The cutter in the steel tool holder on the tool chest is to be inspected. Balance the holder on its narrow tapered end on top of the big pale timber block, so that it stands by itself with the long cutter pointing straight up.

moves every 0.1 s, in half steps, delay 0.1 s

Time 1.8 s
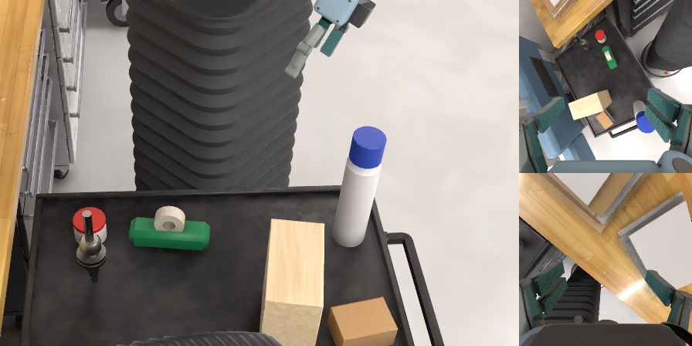C545 R372749568500600500422500562120e407710613 L535698510463592488539527588120e590668560

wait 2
L498506490498498504500
L496518474499494508500
L492530459499490513500
L487546444499484517500
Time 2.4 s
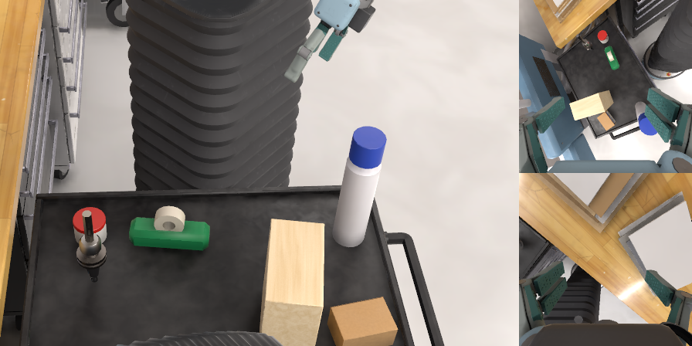C545 R371749568500600500422500562120e407710612 L534700508461591487537529588120e590671559

L479560432499480522500
L469574425502478525500e476600461
L457588424505476524500e466608463
L441604426507472525500e446620463
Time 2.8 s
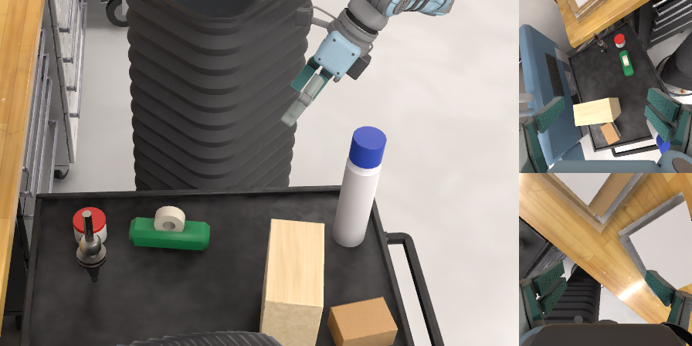C545 R372749568500600500422500562120e407710613 L529715492447583482518532593120e585696549

L422616433509470524500
L407624448513472521500
L393626466516474518500
L380624485518478514500
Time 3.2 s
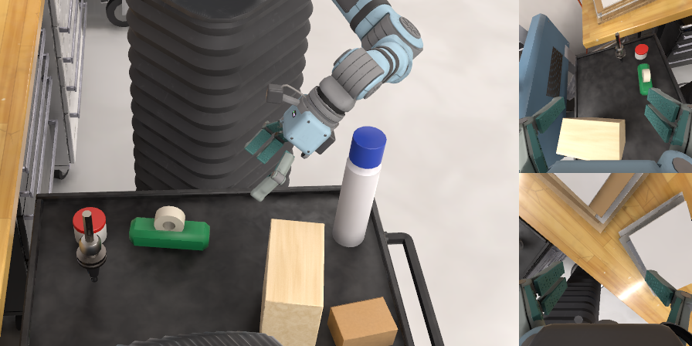C545 R372749568500600500422500562120e407710612 L515737480438575478497525597120e573716544

L375614502517482512500
L369604519518486510500
L377584531515490505500
L390568537514492504500
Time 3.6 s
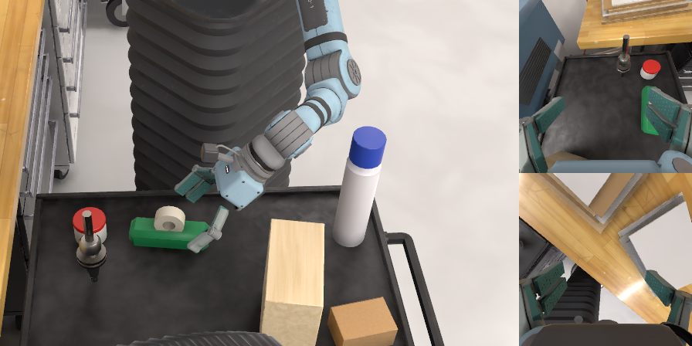C545 R372749568500600500422500562120e407710612 L488762479433572481483510598120e549734544

L407552538510494502500
L428538534508498501500
L455520522
L480508511502500501500
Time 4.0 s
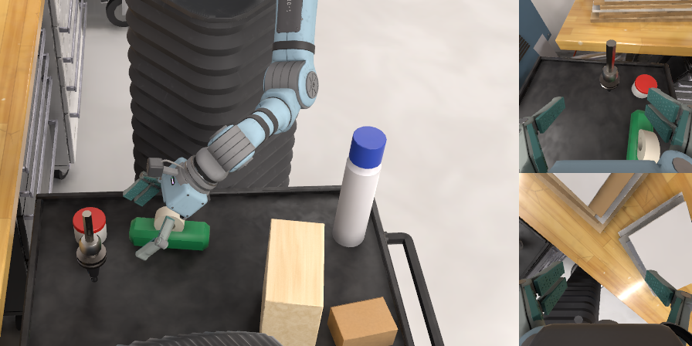C545 R371749568500600500422500562120e407710612 L466775487432572485480501598120e532742549

L494502504
hold
hold
L500502500500500500493
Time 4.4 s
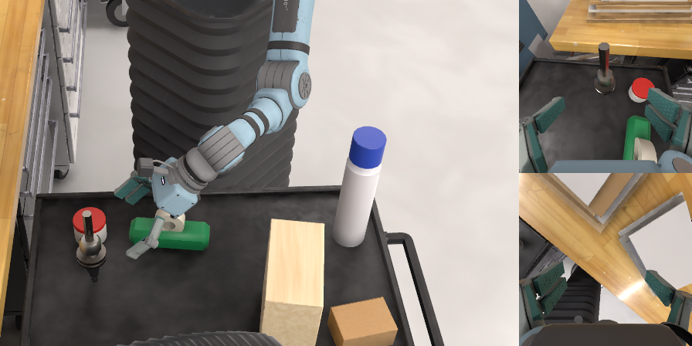C545 R372749568500600500422500562120e407710612 L465775488432572486479500598120e531742549

L494508499
L486514498500500500474
L472528494
L460540491500498500470
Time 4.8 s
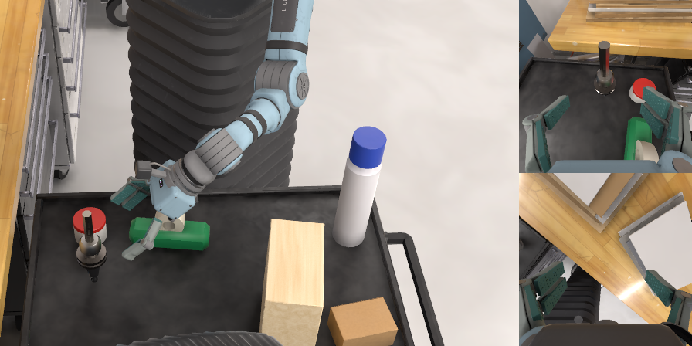C545 R372749568500600500422500562120e407710612 L463778487432572486480500598096e527742549

L456546490
L455548489498500499485
L460540491498500499500
L467532495
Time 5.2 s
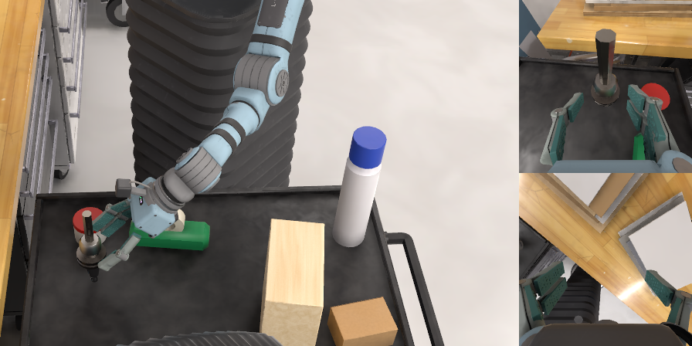C545 R372749568500600500422500562120e407710612 L454787485432572486480500598072e519738547

L478522495
L488514497
hold
hold
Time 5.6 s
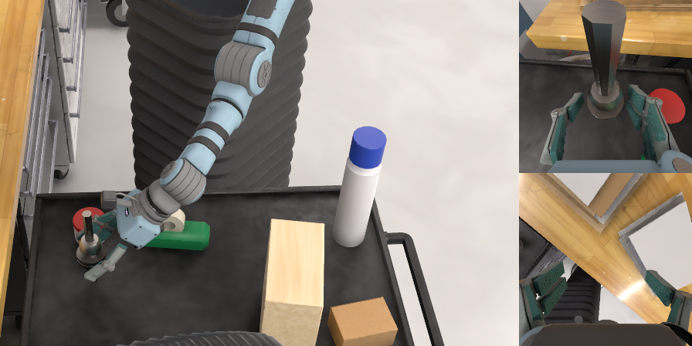C545 R371749568500600500422500562120e407710612 L449792484432572486480500598072e511730544

hold
hold
L500500500500500500460
L500500500500500500460
L500500500500500500460
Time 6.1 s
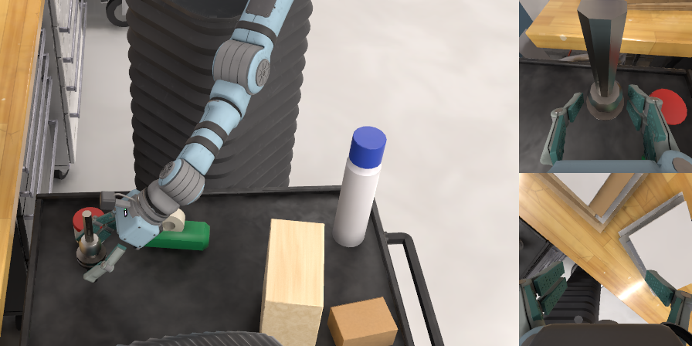C545 R372749568500600500422500562120e407710612 L449793484432572485479500598072e511729543

hold
hold
hold
L500498500500500500460
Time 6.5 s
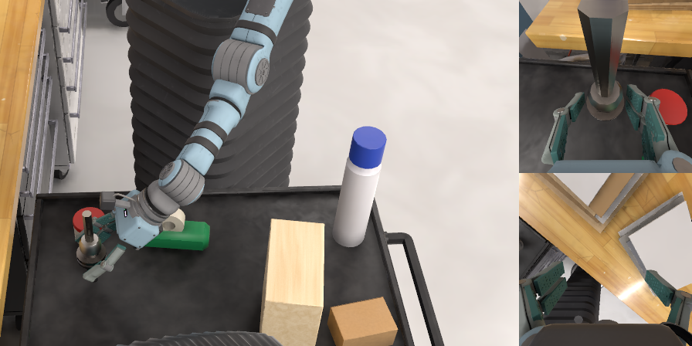C545 R372749568500600500422500562120e407710612 L449793484432572486479500598061e511729543

L499498502500500500490
L500494500500500500490
L500482500500500500490
L505464498500498500500
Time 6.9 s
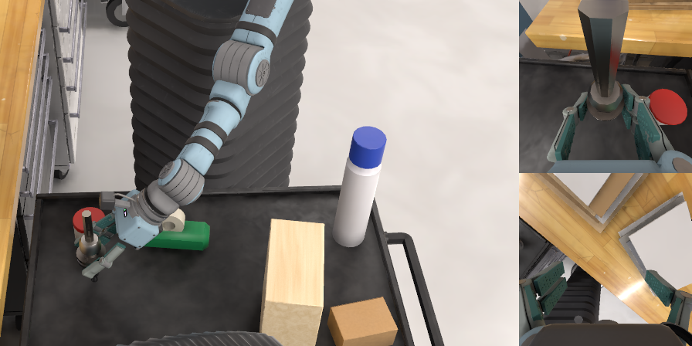C545 R371749568500600500422500562120e407710612 L449792484432572486479500598050e511731544

L512450499499496502500
L523432497499488502500
L538418493499480502500
L549416489499474502500
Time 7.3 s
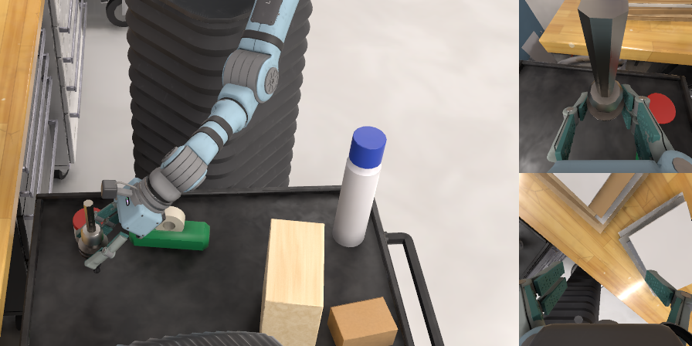C545 R371749568500600500422500562120e407710612 L451783483434573482474500597050e517737547

L555422485501468503500
L557430484501466503500
L560436483499464502500
L557444484500466500500
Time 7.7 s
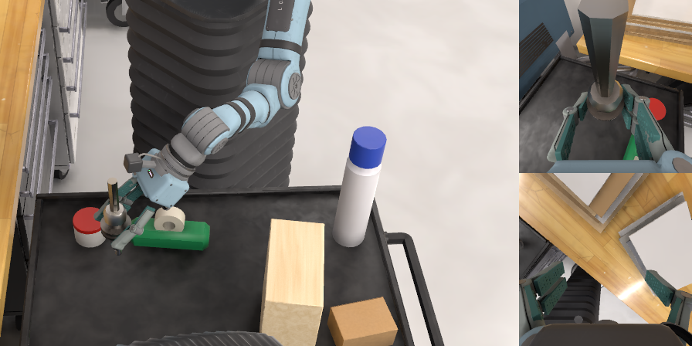C545 R372749568500600500422500562120e407710612 L463767480439572467453500588050e528742549

L558446482500464500500
L560450483500464500500
L560454483500464500500
L562456483498464499500
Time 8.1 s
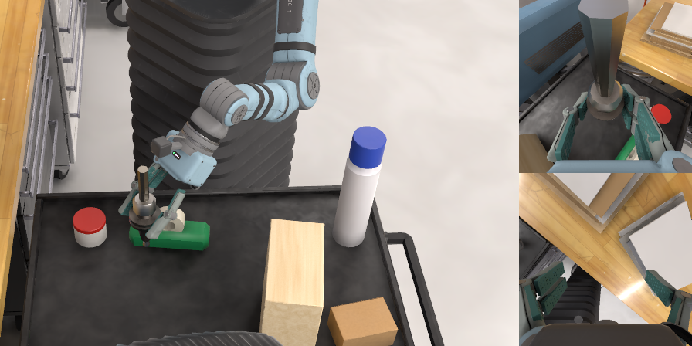C545 R371749568500600500422500562120e407710612 L477755476451572451429500571050e537741548

L562458483498464499500
L564460484500464500500
L564460482500464500500
L569460482498462499500
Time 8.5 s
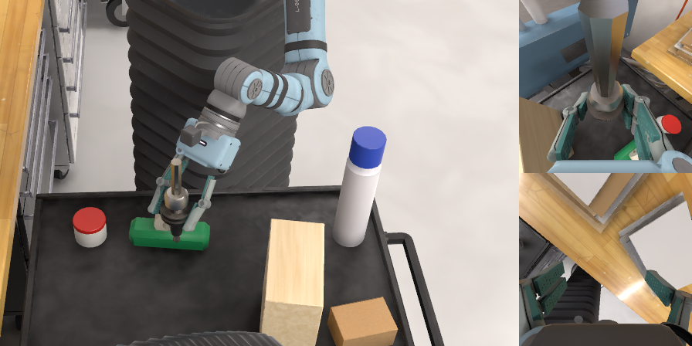C545 R372749568500600500422500562120e407710612 L489748473464572441415500552050e542739546

L571462483498464499500
L576464481498464499500
L581466479500462500500
L588468477500464500500
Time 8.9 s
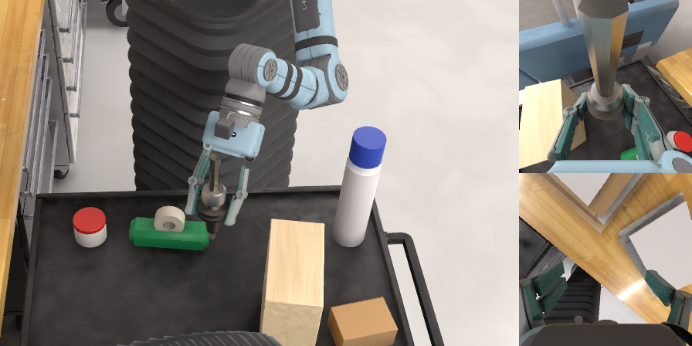C545 R372749568500600500422500562120e407710612 L506740469483572433403500525050e549733543

L594470475498466499500
L593478477499472497500
L584490482499480497500
L569500487498488499500
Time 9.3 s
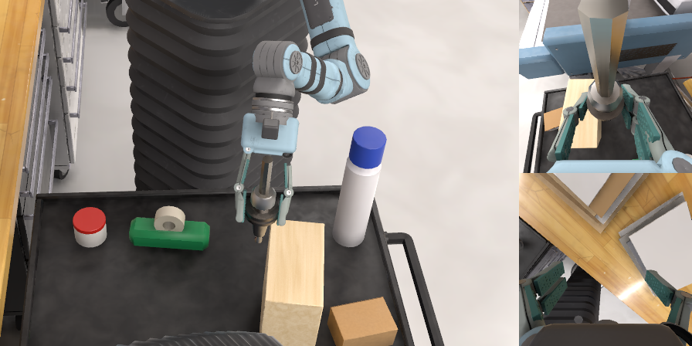C545 R372749568500600500422500562120e407710612 L525736463498572431400500503050e560726543

L550508491498494499500
L535512494
L522512499
L511506500
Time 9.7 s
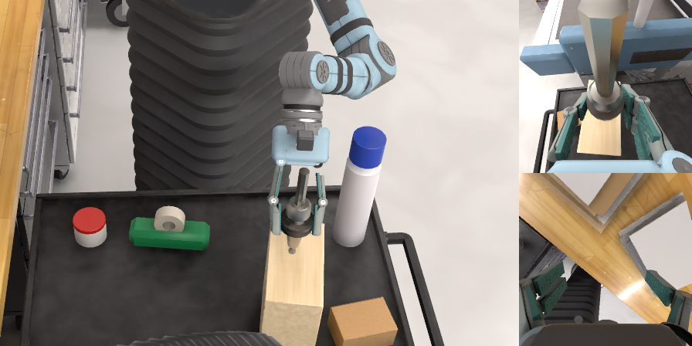C545 R372749568500600500422500562120e407710612 L535738461501572431400500499050e567724544

L503500503
L500496504
hold
hold
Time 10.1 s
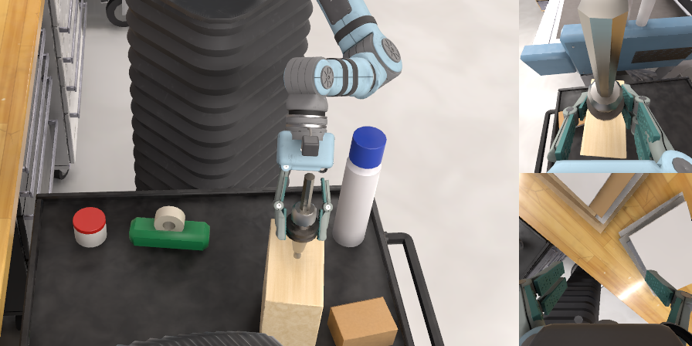C545 R372749568500600500422500562120e407710612 L537740461501572431400500499050e568723545

hold
hold
L498494505
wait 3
L500498504
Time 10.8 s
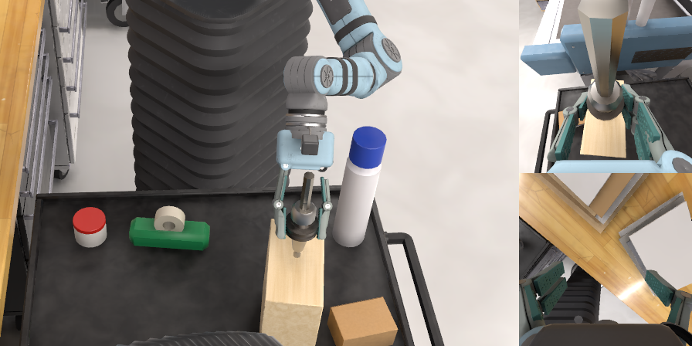C545 R372749568500600500422500562120e407710612 L536740461501572431400500499050e568723545

L500502504
L500506504
L498506504499502497500
L498504504
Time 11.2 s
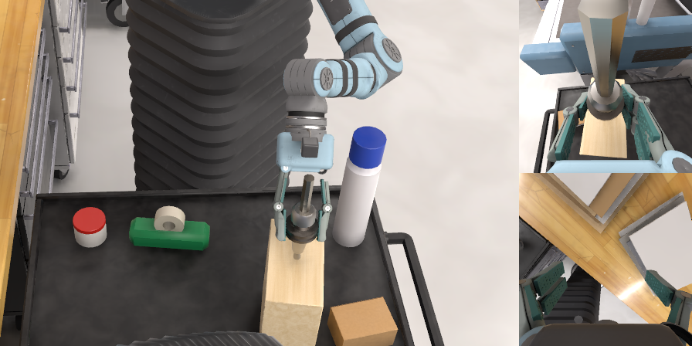C545 R372749568500600500422500562120e407710612 L536741461501572431400501499050e569724546

L498504504500500500500
L499502502
hold
hold
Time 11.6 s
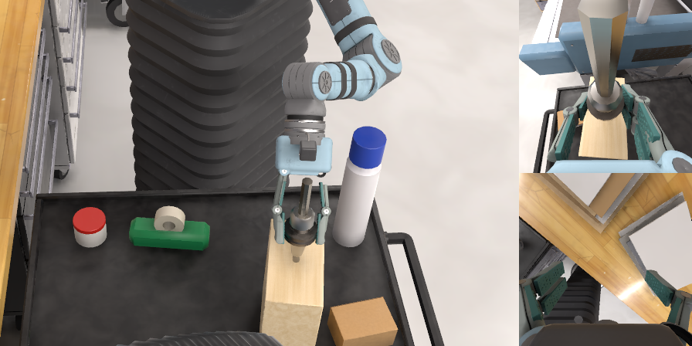C545 R372749568500600500422500562120e407710612 L536743461501572431400501499050e569725546

L500500504
hold
hold
hold
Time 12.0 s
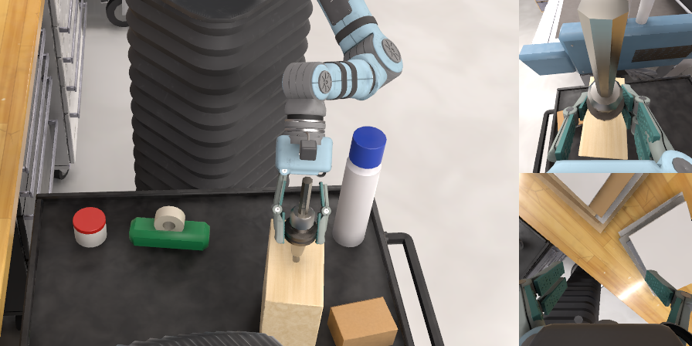C545 R372749568500600500422500562120e407710612 L536743461501572430400501499050e569725546

L500504500500500500518
hold
hold
L500500500
L500498500500500500503
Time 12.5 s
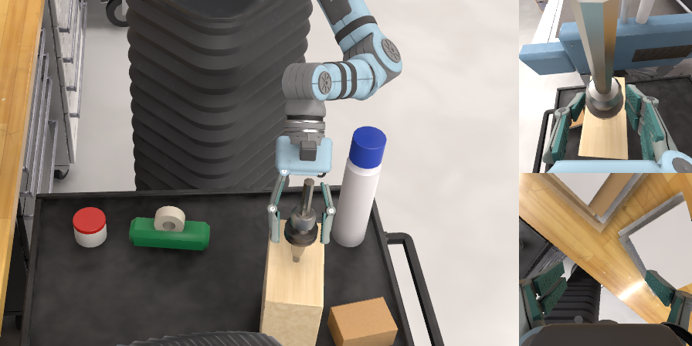C545 R372749568500600500422500562120e407710612 L536743461501571430400501499068e569725546

L500492504
L500484511500500500509
L501474518
L500464524502500501516
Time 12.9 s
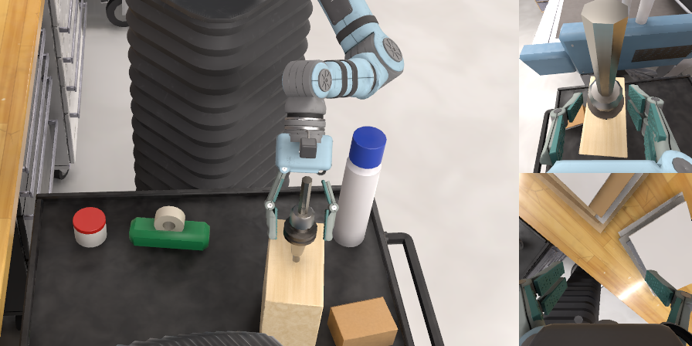C545 R372749568500600500422500562120e407710612 L536741463501571430400501499080e571723546

L500450530
L499440537500500500525
L500428544
L501422548500500500518
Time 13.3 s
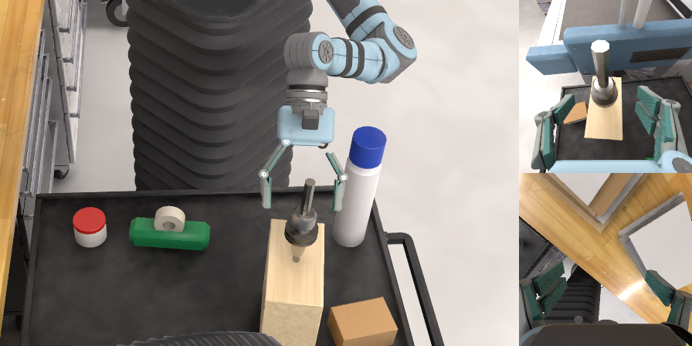C545 R372749568500600500422500562120e407710612 L536732469501571430400501499102e575717546

L500430544
L501442538503500499500
L500460524
L500474515
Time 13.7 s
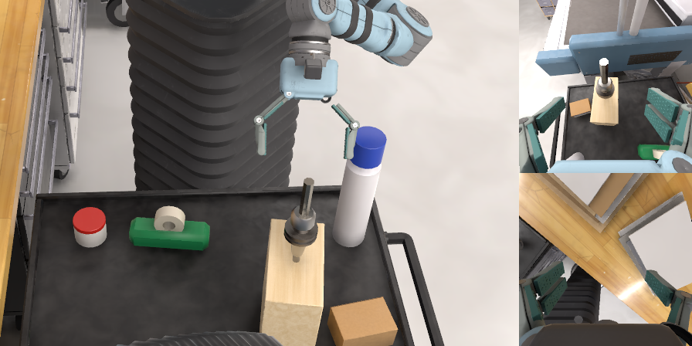C545 R372749568500600500422500562120e407710612 L536715479501571430400501500120e578708545

L501488507
hold
hold
hold
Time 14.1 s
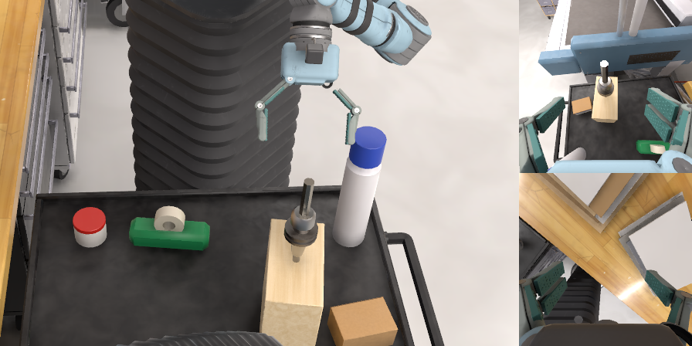C545 R372749568500600500422500562120e407710612 L536713480501572430400501499120e578707545

hold
hold
L498500499
L499500497
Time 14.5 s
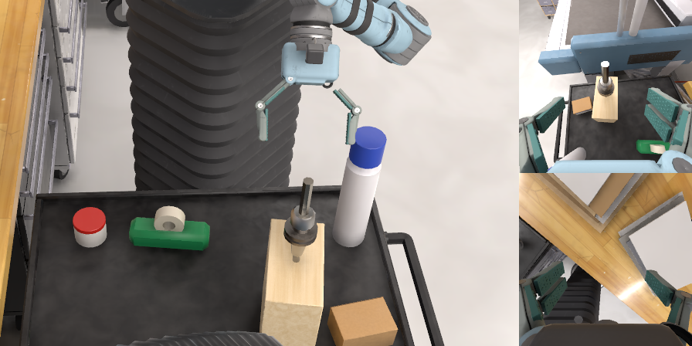C545 R372749568500600500422500562120e407710612 L536713480501572430400501499120e578707545

hold
hold
hold
hold
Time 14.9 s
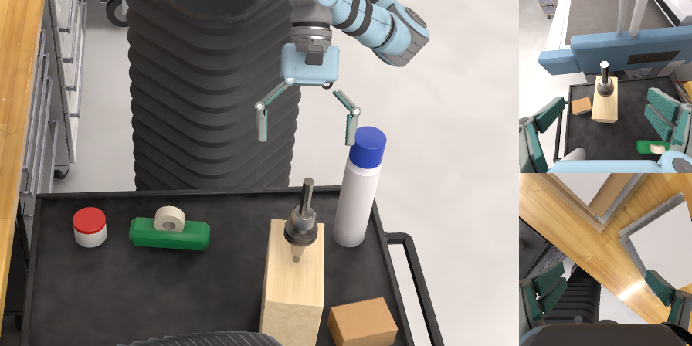C545 R372749568500600500422500562120e407710612 L536713480501572430400501499120e577708544

hold
hold
hold
hold
